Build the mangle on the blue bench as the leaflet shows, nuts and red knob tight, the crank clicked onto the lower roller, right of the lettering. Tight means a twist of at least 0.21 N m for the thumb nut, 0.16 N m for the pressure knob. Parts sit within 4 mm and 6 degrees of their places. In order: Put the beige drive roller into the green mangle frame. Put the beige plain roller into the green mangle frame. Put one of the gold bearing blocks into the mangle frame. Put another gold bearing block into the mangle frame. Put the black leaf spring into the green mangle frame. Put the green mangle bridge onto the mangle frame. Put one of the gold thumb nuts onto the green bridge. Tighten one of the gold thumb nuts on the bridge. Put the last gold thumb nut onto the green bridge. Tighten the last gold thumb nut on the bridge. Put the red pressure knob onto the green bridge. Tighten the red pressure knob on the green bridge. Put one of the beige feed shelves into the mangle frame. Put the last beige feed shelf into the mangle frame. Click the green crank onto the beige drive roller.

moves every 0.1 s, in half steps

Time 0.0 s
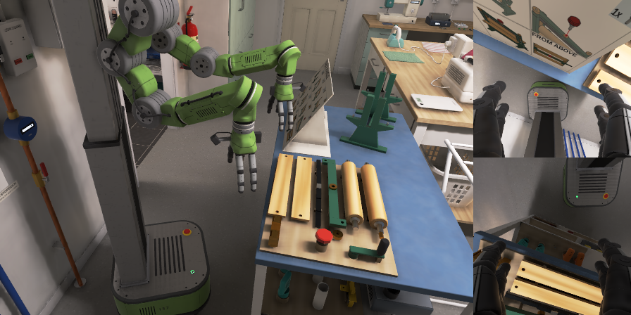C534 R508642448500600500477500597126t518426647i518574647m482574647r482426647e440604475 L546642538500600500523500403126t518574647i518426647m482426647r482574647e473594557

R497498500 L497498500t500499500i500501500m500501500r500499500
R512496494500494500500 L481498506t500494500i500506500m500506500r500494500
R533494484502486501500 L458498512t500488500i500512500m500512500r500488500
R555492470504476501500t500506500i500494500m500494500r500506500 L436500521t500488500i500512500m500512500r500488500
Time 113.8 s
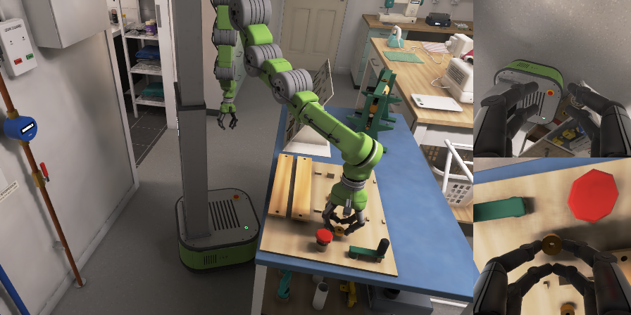C534 R579662418500600499405500532023t518481646i518519646m482507642r482493642e544587485 L492737691499598479591510540040t518528647i518473647m482473647r482527647e490632642

R510442524500490500500
R517440542502480501500
R527446563502472501500
R535452579502464501500
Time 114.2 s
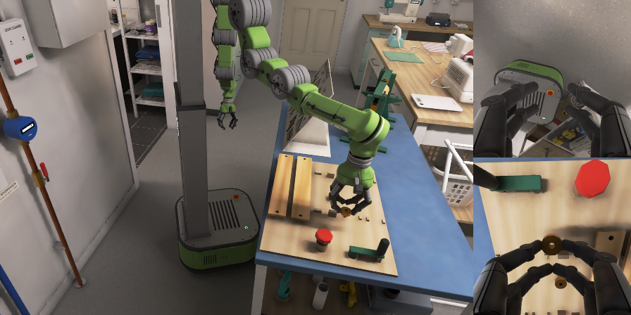C534 R584651428500600499401500517023t518481646i518519646m482507642r482493642e543586492 L492738691499598479591510540040t518528647i518473647m482473647r482527647e490632642

R541458588502458501500
R545458593502456501500
R545460596502456501500
R544460594503456500500
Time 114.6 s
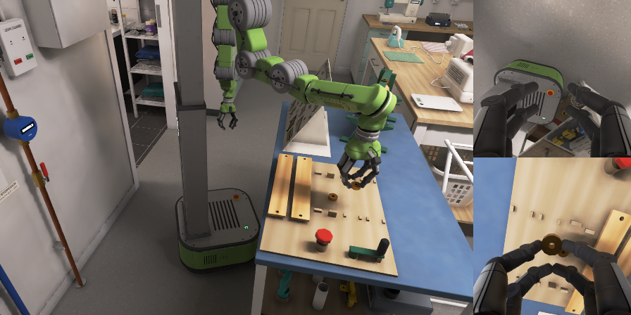C534 R592643444500600499401500490023t518481646i518519646m482507642r482493642e544587505 L492738692499598479591510540040t518528647i518473647m482473647r482527647e490632642

R544460594503456500500
R544460594502456501500e505476548 Le500500500
R544458594502456501500
R544458594502456501500
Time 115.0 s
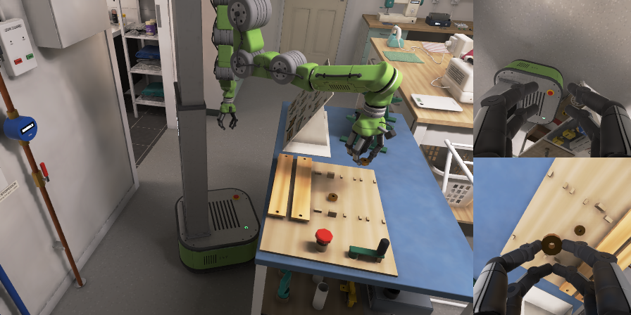C534 R603634466500600499410500456023t518481646i518519646m482507642r482493642e545583516 L492738691499598479591510540040t518528647i518473647m482473647r482527647e490632642

R544460594502456501500e511492537
R544460594502454501500e515500535
R545460593503456500500e517500532 Le500502497
R545460593503456500500e520490531
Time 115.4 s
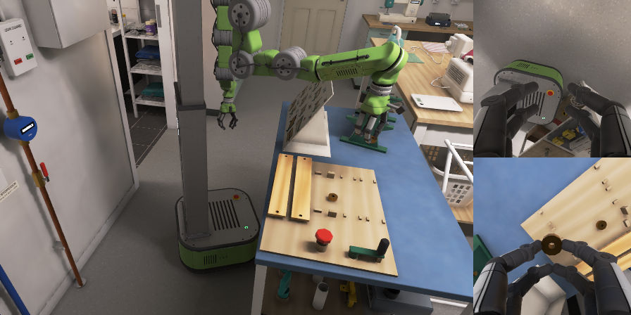C534 R612626485501600499428500430023t518481646i518519646m482507642r482493642e547582523 L492738692499598480591510540040t518528647i518473647m482473647r482527647e490632642

R543460592502456501500e520484531
R544458594502456501500e522482531
R542460593502456501500e524482529
R543460592501456498500e524472529 Le499500502
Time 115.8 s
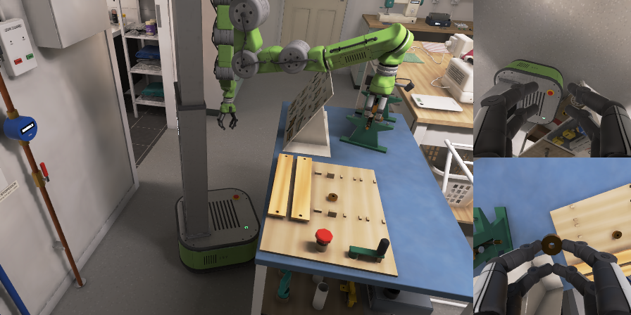C534 R621617505500600499455499411023t518481646i518519646m482507642r482493642e552578530 L492738692499598479591510540040t518528647i518473647m482473647r482527647e490631642

R541458590501456498500e525468530
R542458593501456498500
R542460593500456500500
R541464590500458500500e537476531
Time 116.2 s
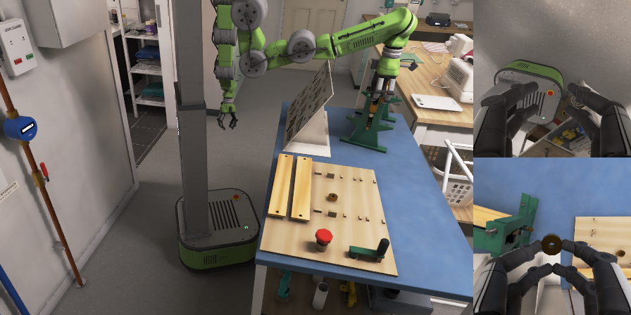C534 R631609524500600499485499401023t518481646i518519646m482507642r482493642e557571537 L492738692499598479591510540040t518528647i518473647m482473647r482527647e490631642

R540468585503460500500e535480530
R536476574503464500500e530482526
R526484560501472498500e523482523 Le500498503
R517492542501480498500
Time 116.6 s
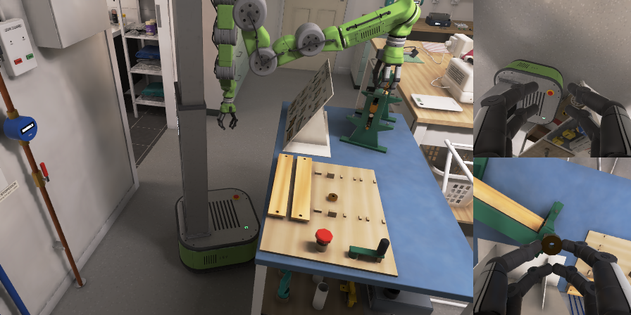C534 R638605539500600500509500400023t518481646i518519646m482507642r482493642e564567542 L492738692499598479591510540040t518528647i518473647m482473647r482527647e490631643

R508496523501488498500
hold
hold
hold
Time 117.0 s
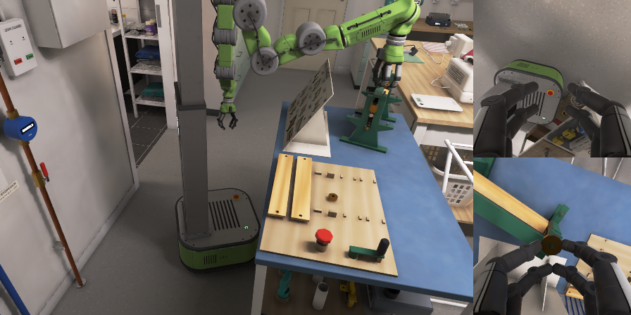C534 R639605541501600500513500401023t518481646i518519646m482507642r482493642e565566544 L492738692499598479591510540040t518528647i518473647m482473647r482527647e490631642

hold
hold
R498498496
hold
hold
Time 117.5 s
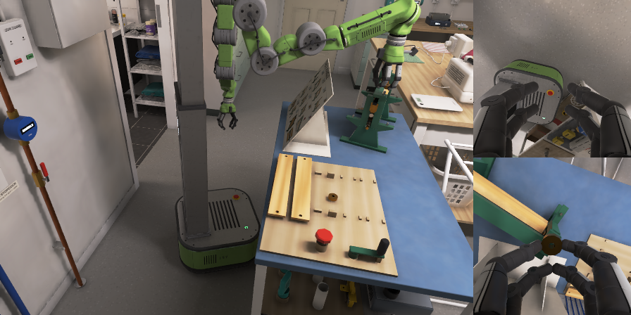C534 R639605540501600500512500401023t518481646i518519646m482507642r482493642e565566543 L492738692499598479591510540040t518528647i518473647m482473647r482527647e490631642

hold
R496500499497500490500
R494502498495500482500
R491502499494500474500
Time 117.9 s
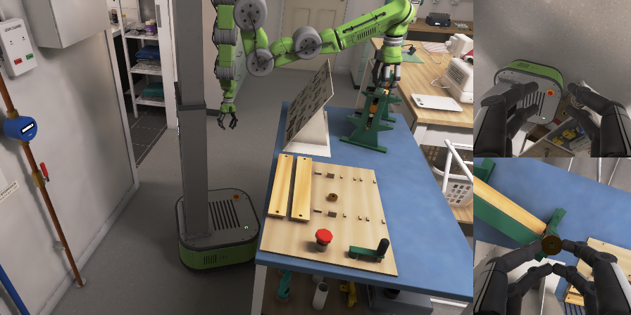C534 R639606540509600498512497401023t518481646i518519646m482507642r482493642e562570544 L492738692499598479591510540040t518528647i518473647m482473647r482527647e490631642

R491502499493500468500
R493504500492498470500
R494506498494498474500
R497510498495500482500
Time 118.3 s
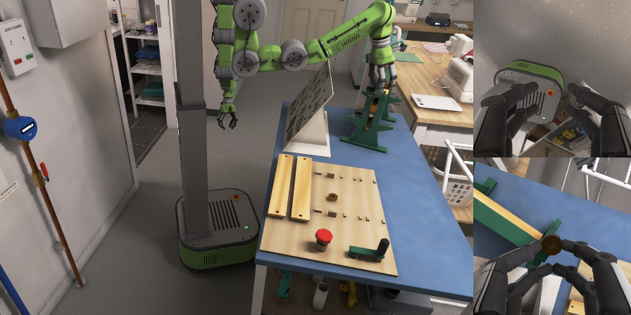C534 R638606540530595494512490401023t518481646i518519646m482507642r482493642e553582545 L492738692499598479591510540040t518528647i518473647m482473647r482527647e490631642

R498514499497500490500
R498516499
R498514499
R496510499
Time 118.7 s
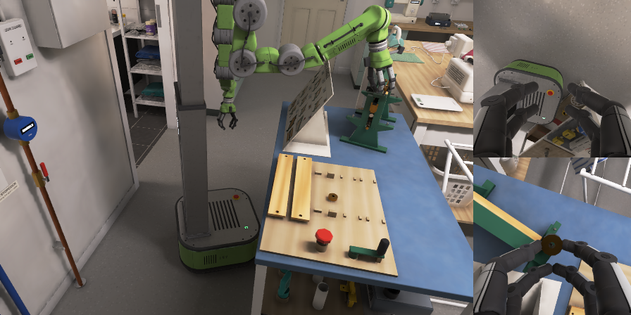C534 R639609540532594493512488401022t518481646i518519646m482507642r482493642e550586545 L492738692499598479591510540040t518528647i518473647m482473647r482527647e490631642

R496510499
R497510498
hold
hold
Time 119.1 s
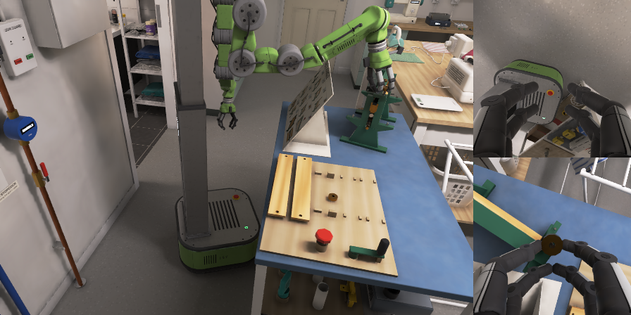C534 R638609540533594493512488401022t518481646i518520646m482507642r482493642e550586545 L492738692499598479591510540040t518528647i518473647m482473647r482527647e490631643

R498504499
R497498498500500500500
R497496498
R496494499
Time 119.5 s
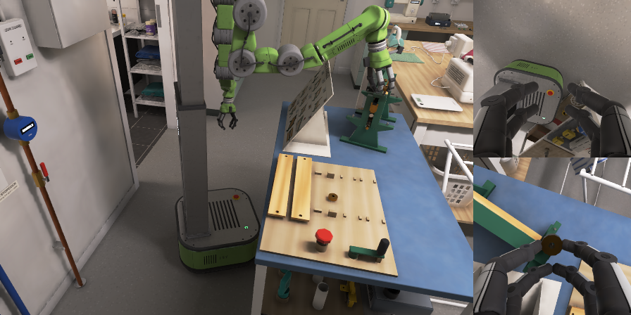C534 R638609540533594493512488401022t518481646i518519646m482507642r482493642e550586545 L492738692499598479591510540040t518528647i518473647m482473647r482527647e490631642

R496494499
hold
hold
R498496499502500501500
R500498500503500502500
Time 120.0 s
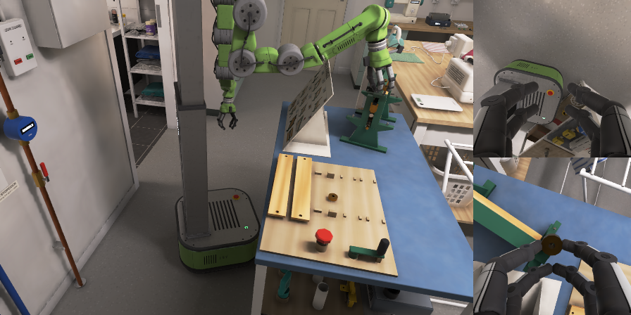C534 R638608540533594493512489401022t518481646i518520646m482507642r482493642e550586545 L492738692499598479591510540040t518528647i518473647m482473647r482527647e490631642

R500502500503500502500
R500506500503500502500
R500508500
R498510499
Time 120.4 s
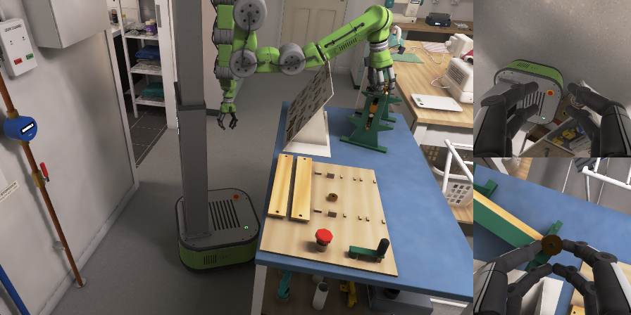C534 R639609540531595495512491401022t518481646i518520646m482507642r482493642e551585545 L492738692499598479591510540040t518528647i518473647m482473647r482527647e490631642

R498510499
R498510499
R498510499
hold
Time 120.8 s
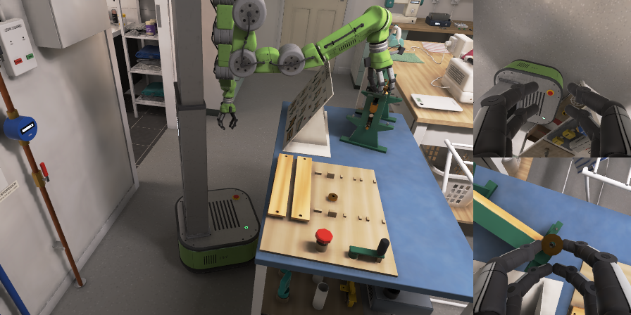C534 R639609540532595495512491401022t518481646i518520646m482507642r482493642e551586545 L492738692499598479591510540040t518528647i518473647m482473647r482527647e490631643

hold
R496502499
R498498499
R498494499500500500500
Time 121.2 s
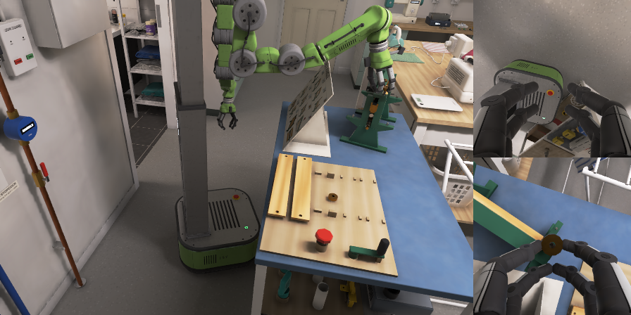C534 R639609540532595495512491401022t518481646i518520646m482507642r482493642e551586545 L492738692499598479591510540040t518528647i518473647m482473647r482527647e490631642

R498492499
hold
hold
hold
hold
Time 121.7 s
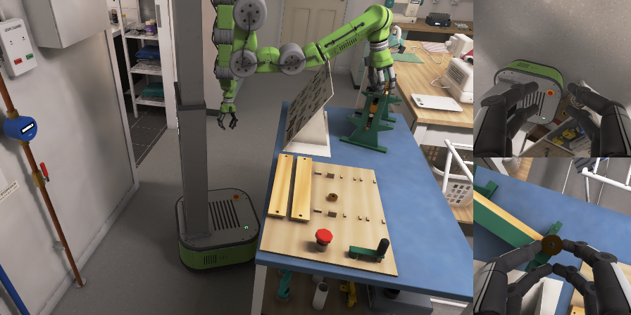C534 R639608540532595495512491401022t518481646i518520646m482507642r482493642e551585545 L492738692499598479591510540040t518528647i518473647m482473647r482527647e490631642

R498498499502500501500
R497502498503500502500
R497508498
R497510498
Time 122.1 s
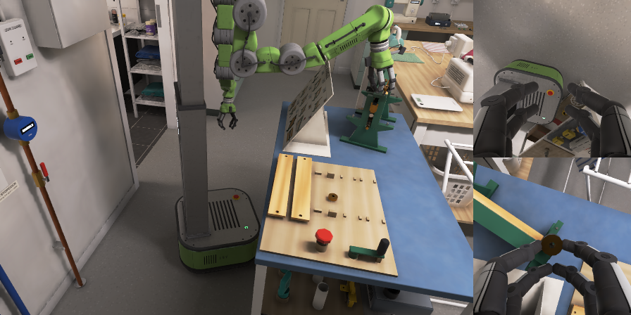C534 R639609540531595496512492401022t518481646i518520646m482507642r482493642e551585544 L492738692499598479591510540040t518528647i518473647m482473647r482527647e490631642

R497510500
R497512500502500501500
R498512499
R498512499
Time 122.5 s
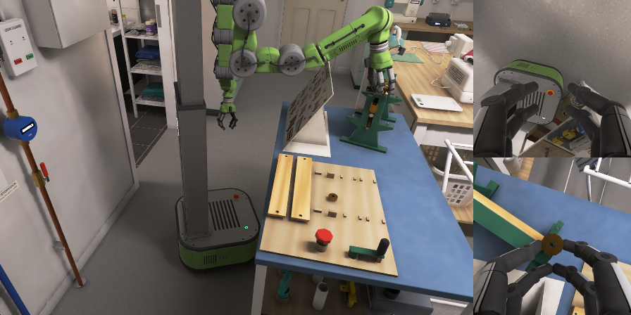C534 R639609540531595497512493401022t519481646i518520646m482507642r482493642e551586544 L492738692499598479591510540040t518528647i518473647m482473647r482527647e490631643

hold
hold
R497502498
R496496499500500500500
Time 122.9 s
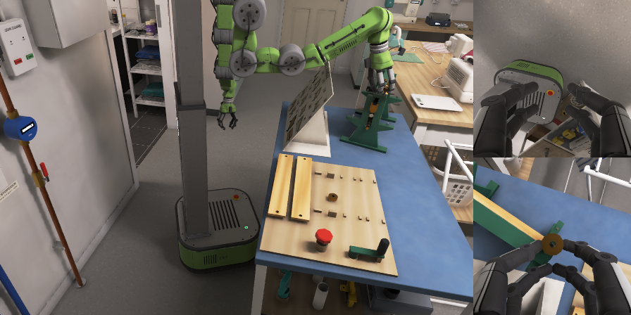C534 R639609540531595497512493401022t519481646i518520646m482507642r482493642e551586544 L492738692499598479591510540040t518528647i518473647m482473647r482527647e490631643

R498494499
R498492499
R498492499
hold
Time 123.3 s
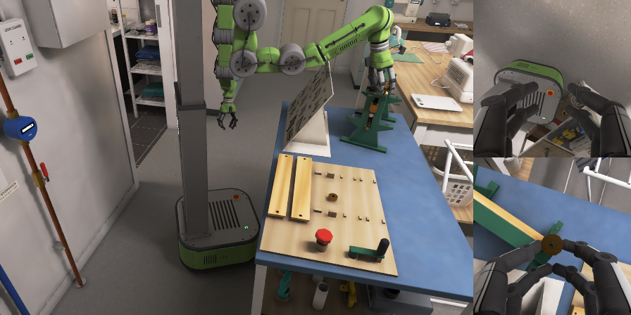C534 R639609540531595497512493401022t518481646i518520646m482507642r482493642e551585544 L492738692499598479591510540040t518528647i518473647m482473647r482527647e490631642

hold
hold
R496498499
R494498501
R493498503502500501500
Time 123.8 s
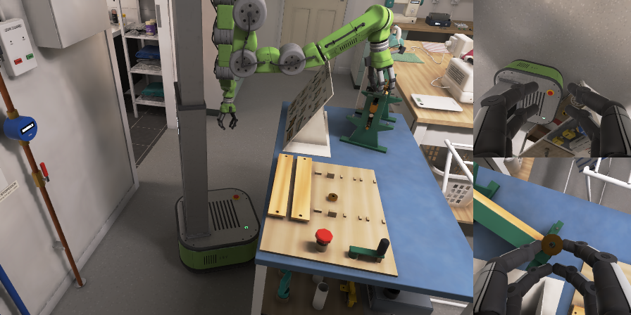C534 R638608540531595497512493401022t518481646i518520646m482507642r482493642e551585544 L492738692499598479591510540040t518528647i518473647m482473647r482527647e490631642

R493500503
R496504499
R496510499
R496512499
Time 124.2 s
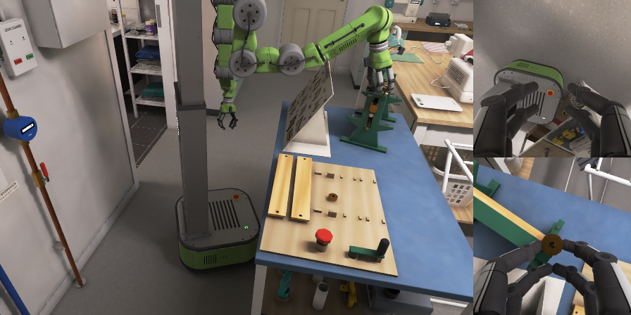C534 R638609540531595498512494401022t518481646i518520646m482507642r482493642e551586544 L492738692499598479591510540040t518528647i518473647m482473647r482527647e490631642

R497512500
R498512499
R498508499
hold
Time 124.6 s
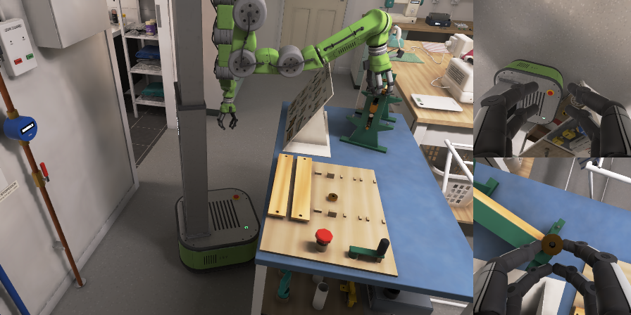C534 R638612540531595498512494401022t518481646i518520646m482507642r482493642e550587544 L492738692499598479591510540040t518528647i518473647m482473647r482527647e490631642

hold
Rt500508498i500487496
Rt500503499i500496499m500499500r500501500
Rt500499500i500501500m500501500r500499500
Rt500499500i500501500
Rt500498500i500502500m500502500r500497500
Rt500498500i500502500m500503500
Rt500494500i500505499m500509501r500490502
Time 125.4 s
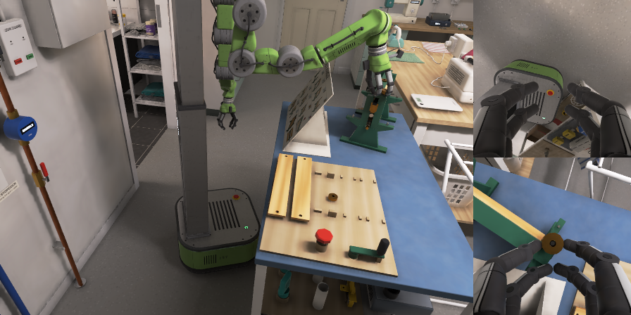C534 R638612540531595498512494401029t518478646i518523647m482510642r482492641e550587544 L492738692499598479591510540040t518528647i518473647m482473647r482527647e490631642

Rt500494500i500506500m500514503r500481504
Ri500504500m500514503r500476505
Rm500511503r500475505
R499504502502500501500t500498500i500501500m500508502r500473505
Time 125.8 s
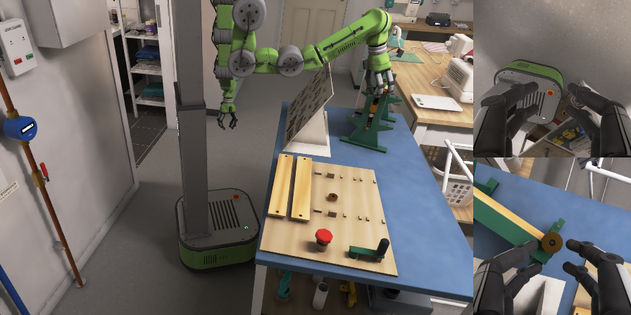C534 R637612540530595498512494401039t518473646i518528647m482524646r482472646e550587544 L492738692499598479591510540040t518528647i518473647m482473647r482527647e490631642

R502504501501500506500i500501500r500483503
R503496500500500510500m500503501r500500501
R501494498501500516500i500501500m500502500r500508500
R500492500502500518500r500509499
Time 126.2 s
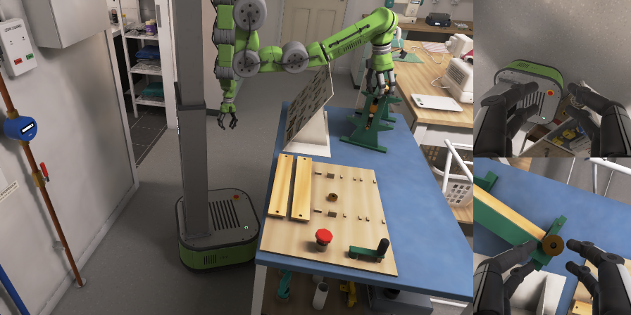C534 R638611540522598499512496401041t518471646i518528647m482528647r482467647e554584544 L492738692499598479591510540040t518528647i518473647m482473647r482527647e490631642

R501492498501502520500m500501500
R501494498501502520500r500503500
R503494500502500521500
R503494500502500521500t500501500i500499500m500499500r500502500
